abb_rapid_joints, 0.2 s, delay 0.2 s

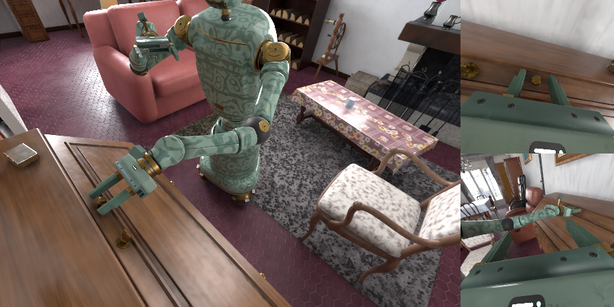R joints 56 39 -23 146 -132 65 -3, 464 -46 1105, 43 90 -10, 90 -43 5, 110. L joints 76 24 -50 64 20 -33 -128, 877 210 952, 97 -14 -21, -14 -99 1, 46. Torso joints 218. Camera 922 606 1406, -58 -41 -70, -62 78 6
T_ROB_R: MoveAbsJ [55.8,38.8,-23.0,146.0,-132.3,64.6,-3.2], vmax, fine, tool0;
T_ROB_R: g_MoveTo 110.0;
T_ROB_L: MoveAbsJ [76.1,24.1,-50.1,64.2,20.0,-33.4,-128.0], vmax, fine, tool0;
T_ROB_L: g_MoveTo 46.4;
Set_torso [217.7];

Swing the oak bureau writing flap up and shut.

T_ROB_R: MoveAbsJ [55.7,38.9,-23.0,146.1,-132.5,64.6,-3.0], vmax, fine, tool0;
T_ROB_L: MoveAbsJ [75.7,24.9,-50.2,65.5,20.6,-34.3,-127.7], vmax, fine, tool0;
